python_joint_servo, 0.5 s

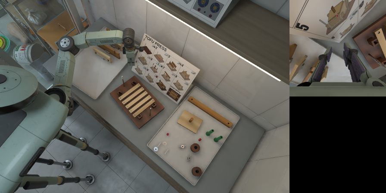R joints -32 102 81 92 77 98 -4, 734 -146 111, -1 -1 -100, -85 -52 1, 34. Torso joints 615. Base. Camera 138 -581 1212, 34 19 -92, 49 -87 1
arm.servo_j([-0.554, 1.785, 1.408, 1.613, 1.338, 1.718, -0.075])
arm.gripper.move(0.034)
torso.move(0.615)
base.move(0.000, 0.000, 0.000)

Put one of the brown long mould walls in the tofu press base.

arm.servo_j([-0.740, 1.793, 1.418, 1.494, 1.356, 1.737, 0.646])
